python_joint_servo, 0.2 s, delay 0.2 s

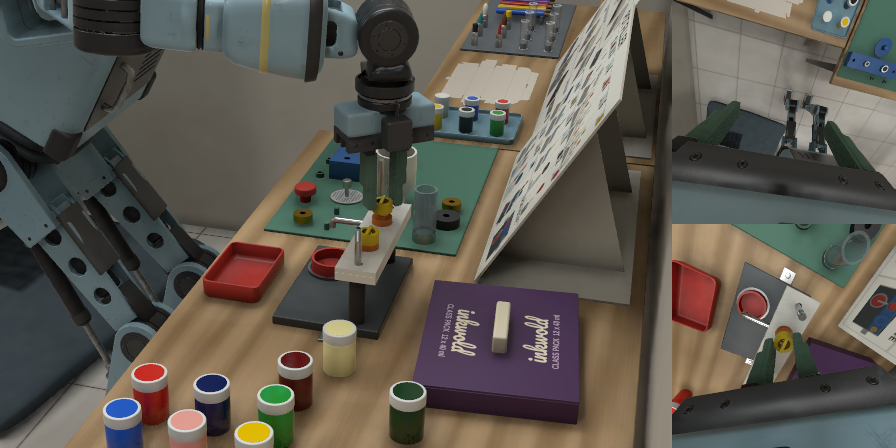R joints 130 55 -105 75 -82 86 -110, 581 -441 123, 1 0 -100, 79 62 0, 24. L joints 152 54 -81 119 127 -110 74, 353 238 356, 0 0 -100, 0 -100 0, 110. Torso joints 385. Camera 849 -1649 703, -23 86 -45, 96 26 1
right.servo_j([2.264, 0.964, -1.836, 1.303, -1.439, 1.495, -1.914])
right.gripper.move(0.024)
left.servo_j([2.651, 0.935, -1.407, 2.073, 2.212, -1.922, 1.286])
left.gripper.move(0.110)
torso.move(0.385)

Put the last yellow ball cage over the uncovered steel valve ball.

right.servo_j([2.248, 0.965, -1.837, 1.304, -1.444, 1.479, -1.914])
right.gripper.move(0.018)
